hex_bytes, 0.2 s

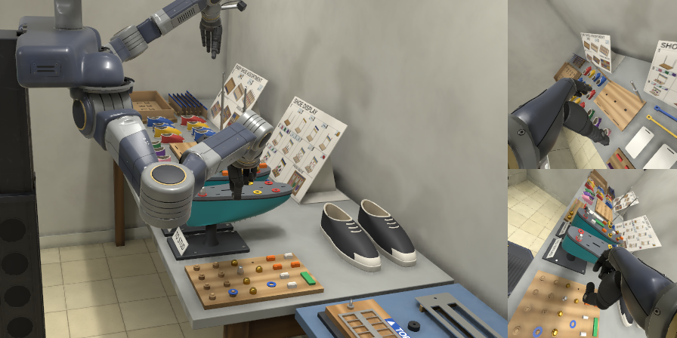R -16 549 1351, -1 100 5, -16 -5 99, 14, tips 17 27 106, 17 67 107, 6 44 74, -10 40 66, -21 39 60. L -115 324 2089, 0 100 0, -1 0 -100, 96, tips 15 12 123, 21 -106 124, 4 -106 125, -13 -107 122, -28 -104 102. Base. Camera 753, 2 33 94, 100 -6 0

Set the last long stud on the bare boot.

782740A0180082544BDB98008008008008008008008008008008008008008008008028057FE800800800000800800800800800800800800800800800800800800800800800800
